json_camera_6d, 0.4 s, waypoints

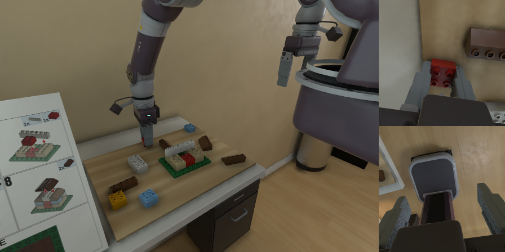R 318 -141 618, -1 89 45, 86 -22 45, 94. L -143 45 687, -1 89 45, 45 40 -80, 31. Base. Camera 379, 1 -89 -45
{"right": {"position": [0.318, -0.141, 0.618], "rotation": [-0.505, -0.392, 0.769, 0.863, -0.222, 0.454], "gripper": 0.094}, "left": {"position": [-0.143, 0.045, 0.687], "rotation": [0.892, -0.197, 0.408, 0.453, 0.403, -0.795], "gripper": 0.031}, "base": [0.000, 0.000, 0.000]}

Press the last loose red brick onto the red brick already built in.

{"right": {"position": [0.318, -0.141, 0.617], "rotation": [-0.505, -0.391, 0.769, 0.863, -0.222, 0.454], "gripper": 0.094}, "left": {"position": [-0.137, 0.019, 0.668], "rotation": [0.888, -0.201, 0.415, 0.461, 0.401, -0.792], "gripper": 0.013}, "base": [0.000, 0.000, 0.000]}
